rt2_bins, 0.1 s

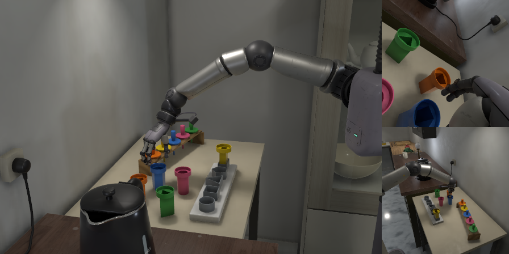R 649 -215 107, 0 0 -100, 79 62 0, 62, tips 13 2 105, 20 77 105, 5 77 105, -8 34 55. Base. Camera 651 1008 658, -8 -94 -34, -100 10 -2

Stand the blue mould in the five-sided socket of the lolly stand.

0 128 128 124 128 128 128 58 128 128 128 128 128 128 128 128 128 128 128 128 128 128 128
